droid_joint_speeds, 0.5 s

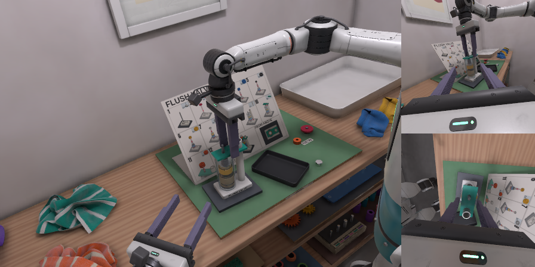R joints 96 12 -92 72 -84 91 2, 521 -37 181, 0 0 -100, 85 -52 -1, 53. L joints 55 60 -80 74 -2 68 -116, 502 191 177, 15 -99 0, -99 -15 0, 75. Torso joints 355. Base. Camera 162 523 682, 53 -65 -55, -83 -54 -15

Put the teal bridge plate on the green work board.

[0.00, 0.00, 0.00, 0.00, 0.00, 0.00, 0.00, 0.70, 0.00, 0.00, 0.00, 0.00, 0.00, 0.00, 0.00, 0.42, 0.000, 0.000, 0.000, 0.000]
